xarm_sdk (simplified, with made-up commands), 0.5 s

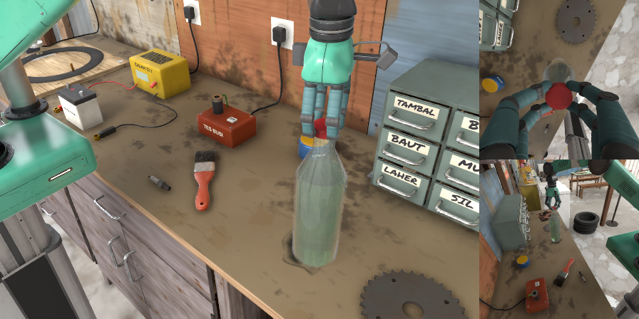R 530 399 305, 1 2 -100, 36 -93 -1, 20, tips 19 -18 145, 18 18 144, -18 17 144, -18 -17 144. Camera 817 -86 643, -58 57 -58, 73 68 -6
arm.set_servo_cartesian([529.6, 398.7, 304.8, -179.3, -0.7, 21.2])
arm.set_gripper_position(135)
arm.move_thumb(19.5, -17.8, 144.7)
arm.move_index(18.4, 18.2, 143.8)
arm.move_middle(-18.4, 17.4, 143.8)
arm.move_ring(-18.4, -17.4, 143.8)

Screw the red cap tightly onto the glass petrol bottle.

arm.set_servo_cartesian([533.7, 398.0, 281.6, -179.9, 0.3, 20.9])
arm.set_gripper_position(34)
arm.move_thumb(18.4, 5.2, 133.9)
arm.move_index(18.4, -13.1, 128.5)
arm.move_middle(-18.4, -16.1, 126.8)
arm.move_ring(-18.4, 15.7, 126.6)
